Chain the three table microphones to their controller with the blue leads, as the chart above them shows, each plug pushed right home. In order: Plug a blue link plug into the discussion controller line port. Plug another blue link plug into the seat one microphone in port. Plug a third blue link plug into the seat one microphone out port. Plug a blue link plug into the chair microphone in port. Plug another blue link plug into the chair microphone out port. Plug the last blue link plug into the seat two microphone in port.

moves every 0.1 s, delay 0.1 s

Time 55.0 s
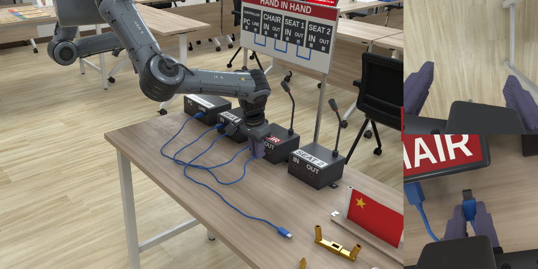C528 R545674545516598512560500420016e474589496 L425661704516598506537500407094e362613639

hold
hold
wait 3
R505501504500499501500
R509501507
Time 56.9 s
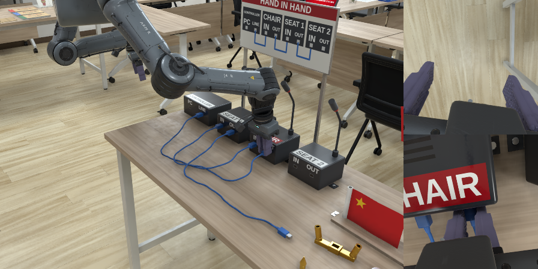C528 R552674550515598512561500421016e480590503 L425661704517598506537500407094e362613639

hold
R498500500500500500518
hold
hold
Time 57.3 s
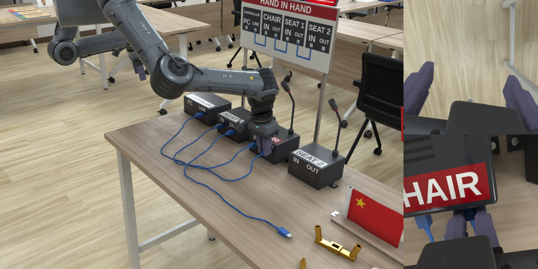C528 R552674550515598512561500421016e479590503 L425661704516598506537500407094e362613639

R498500499
hold
hold
R499495499
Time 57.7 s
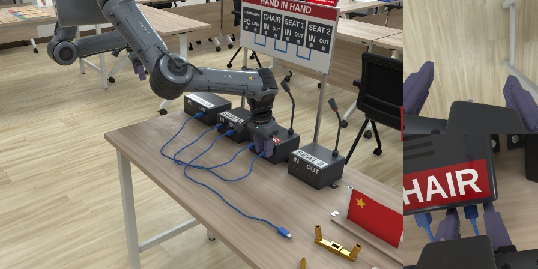C528 R551674549515598512561500421034e479590503 L425661704516598506537500407094e362613639

R496487496501502500500
R493479488501507500500
R491473477500512499500
R493478468501517499500
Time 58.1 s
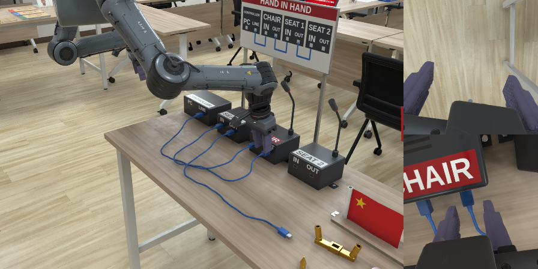C528 R548665544517598511553500415034e476587496 L425661704516598506537500407094e362613639

R497490462501520498500
R500499460501522498500
R501503459501523498500
R501503458500522498500
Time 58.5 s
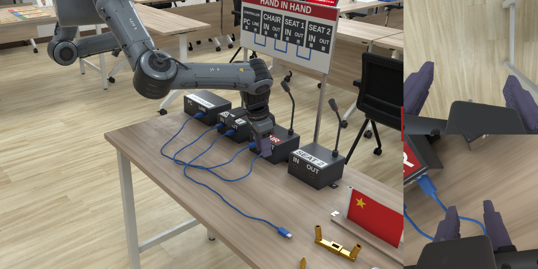C528 R548663527522597506522501402034e469583487 L425661704517598506537500407094e362613639

R501503458500522498500
R501503458500523498500
R500503458500523497500
R500503458499522497500
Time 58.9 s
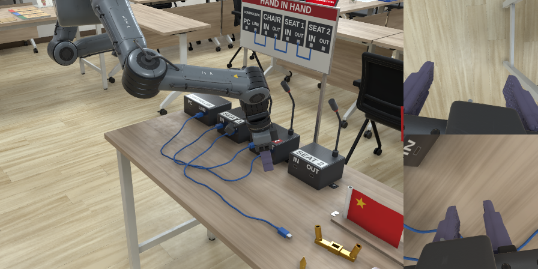C528 R549665508526596498488501401034e463580482 L425661704517598506537500407094e362613639

R500503458499522498500
R500503458499522498500
R500503458499522498500
R500503458498522498500
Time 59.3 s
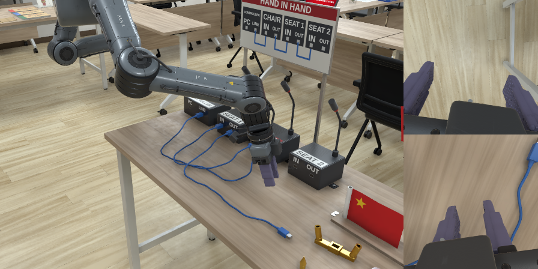C528 R549666490527596487456501410034e460579480 L425661704517598506537500407094e362613639

R500503458498522498500
R499503460499522498500
R499502463498520499500
R500502470498516499500
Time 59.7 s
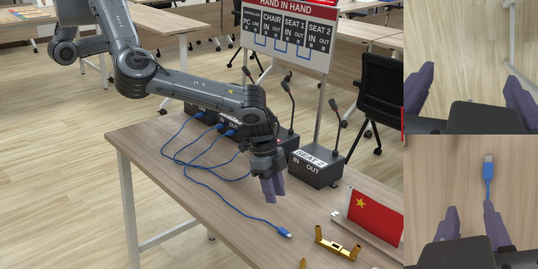C528 R549667472523595477429500430034e461580481 L425661704516598506537500407094e362613639

R500501479499512499500
R499501487499507499500
hold
R500500499
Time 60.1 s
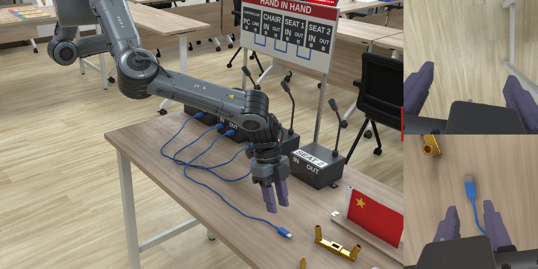C528 R549668465521594473421500439034e461581481 L425661704516598506537500407094e362613639

hold
hold
R502508498
R504517495
R506526493
